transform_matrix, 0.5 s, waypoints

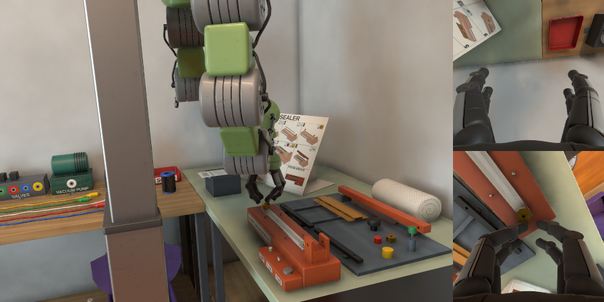R 272 176 77, 0 1 -100, -81 58 0, 12, tips 16 -7 141, 18 20 146, -18 20 146, -18 -20 146. L 184 772 327, 5 25 -97, -99 12 -2, 126, tips 18 74 147, 18 -74 147, -18 -74 147, -18 74 147. Base. Camera -116 -852 472, 25 94 -22, 96 -27 -6
right matrix: -0.581 -0.814 0.004 0.272 -0.814 0.581 0.011 0.176 -0.012 0.003 -1.000 0.077; gripper: 0.012; thumb: 0.016 -0.007 0.141; index: 0.018 0.020 0.146; middle: -0.018 0.020 0.146; ring: -0.018 -0.020 0.146
left matrix: -0.117 -0.992 0.047 0.184 -0.960 0.125 0.251 0.772 -0.255 -0.016 -0.967 0.327; gripper: 0.126; thumb: 0.018 0.074 0.147; index: 0.018 -0.074 0.147; middle: -0.018 -0.074 0.147; ring: -0.018 0.074 0.147
base: 0.000 0.000 0.000

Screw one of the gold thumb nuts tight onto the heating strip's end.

right matrix: -0.515 -0.857 0.000 0.271 -0.857 0.515 0.003 0.167 -0.003 0.002 -1.000 0.072; gripper: 0.030; thumb: 0.018 -0.023 0.147; index: 0.018 0.022 0.146; middle: -0.018 0.023 0.147; ring: -0.018 -0.023 0.146
left matrix: -0.117 -0.992 0.047 0.185 -0.959 0.125 0.253 0.770 -0.256 -0.015 -0.966 0.329
base: 0.000 0.000 -0.001
